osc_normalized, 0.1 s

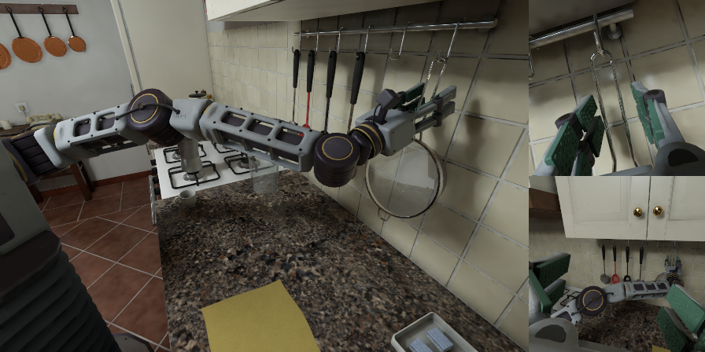R 371 80 594, 39 92 -7, 86 -39 -31, 112. L 925 474 424, 66 67 34, 71 -70 3, 47. Camera 801 -90 535, -32 81 -48, 94 35 -3

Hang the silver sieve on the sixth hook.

[0.000, 0.000, 0.000, 0.000, 0.000, 0.000, -1.00, -0.006, 0.001, 0.000, 0.000, 0.000, 0.000, 0.17]
